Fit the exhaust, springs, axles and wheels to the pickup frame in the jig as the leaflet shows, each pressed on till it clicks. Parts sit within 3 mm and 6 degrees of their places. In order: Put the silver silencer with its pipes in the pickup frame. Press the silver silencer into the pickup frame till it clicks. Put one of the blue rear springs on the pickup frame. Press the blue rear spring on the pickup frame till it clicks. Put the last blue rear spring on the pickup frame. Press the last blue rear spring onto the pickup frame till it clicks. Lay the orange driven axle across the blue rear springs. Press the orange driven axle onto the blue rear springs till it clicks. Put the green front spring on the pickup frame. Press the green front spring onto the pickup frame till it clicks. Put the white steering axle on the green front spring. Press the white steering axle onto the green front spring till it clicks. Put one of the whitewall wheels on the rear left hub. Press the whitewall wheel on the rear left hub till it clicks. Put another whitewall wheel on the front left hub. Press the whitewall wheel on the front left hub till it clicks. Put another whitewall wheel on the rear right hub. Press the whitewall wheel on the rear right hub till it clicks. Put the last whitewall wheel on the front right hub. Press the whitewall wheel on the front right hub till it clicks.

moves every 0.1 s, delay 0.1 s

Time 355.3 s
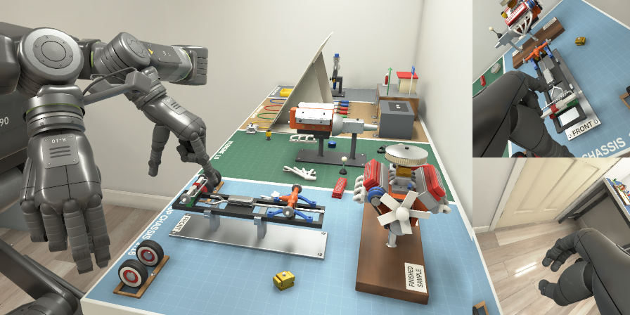C522 R459566348500600500538500407019t515530624i524564625m506564625r490540566l478540559e382503331 L476573414500600500404500528071t515512623i516395624m506457574r490460566l479461560e470538497

L500487504t500490502i499506502e500486501
L501477510t500484502i499511502e501475508
L505476525t500485501i500512501e503478523
L509487540t500490500i500511500e504492538
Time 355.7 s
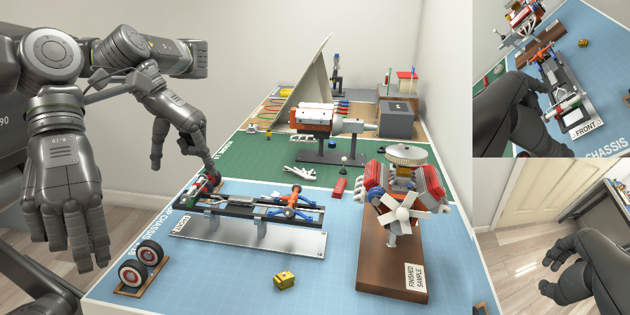C522 R459566348500600500538500407019t515530624i524564625m506564625r490540566l478540559e382503331 L476568415500600500404500528060t515504625i515400626m506457574r490460566l479461560e470533499

L512500549t500491499i500509499
L512511550t500495500i500511500
L510521548t500495500i500505500
L510524545t500499500i500501500
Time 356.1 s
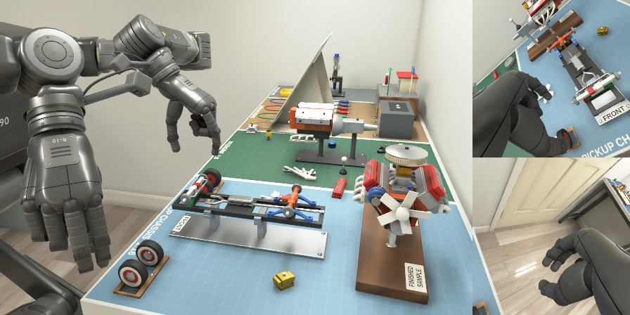C522 R459566348500600500538500407019t515530624i524564625m506564625r490540566l478540559e382503331 L481568436500600499404500528039t515491624i515416625m506457574r490460566l479461560e470535523

L509525541t500494500i500504500m500500499r500499499l500500499e490512544
L508522535t500499500i500502500m500499500r500499500l501500500
L505517527t500499500i500503500
L503512519i500499500r500500501
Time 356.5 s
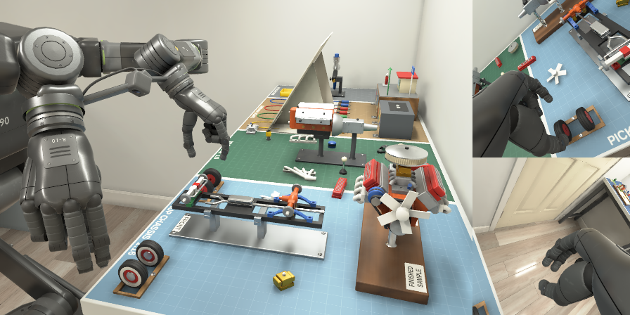C522 R459566348500600500538500407019t515530624i524564625m506564625r490540566l478540559e382504331 L484579451500600500404500528035t515487625i515419625m506456574r490459565l479461559e466540539

L502506510i500499500
Li500499500
Lm500501500
Li500501500
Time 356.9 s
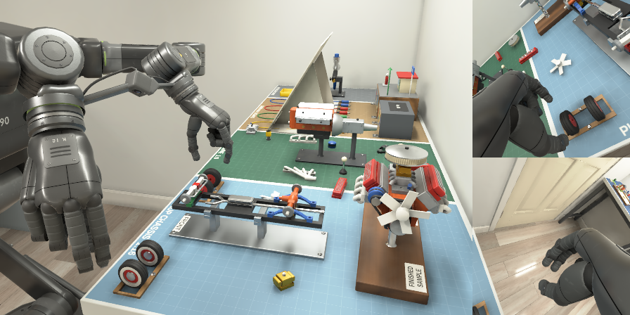C522 R459566348500600500538500407019t515530624i524564625m506564625r490540566l478540559e382504331 L485581455500600500404500528035t515488625i515418625m506456574r490460566l479461560e464541541

hold
L499499501
L499505501500499500500
L498515500
L497521500
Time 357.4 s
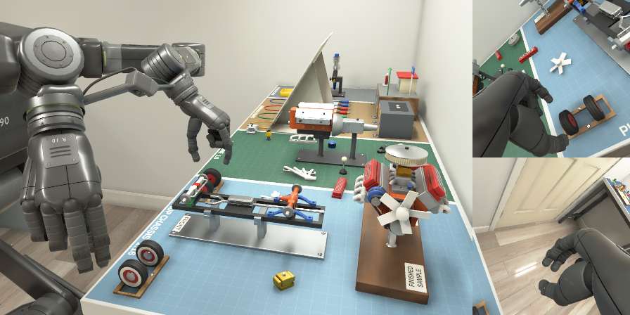C522 R459566348500600500538500407019t515530624i524564625m506564625r490540566l478540559e382504331 L485584455500600500404500527035t515488625i515419625m506457574r490460566l479461560e464542541

L498521501
L499517501
L499512501
L499507500t500495500i500505500
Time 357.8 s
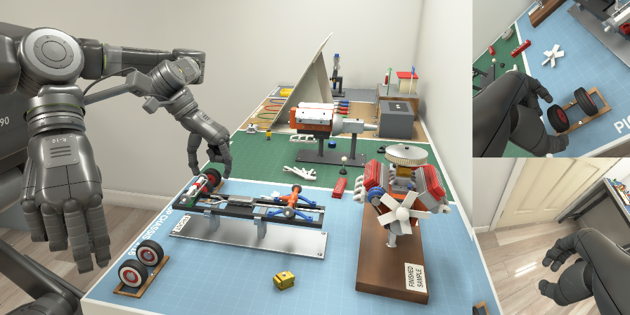C522 R459566348500600500538500407019t515530624i524564625m506564625r490540566l478540559e382504331 L485591455500600500404500527035t515488625i515419625m506457574r490460566l479461560e464546541

L499503500
Li500505500
Lt500496500i500505500
Lt500496500i500505500
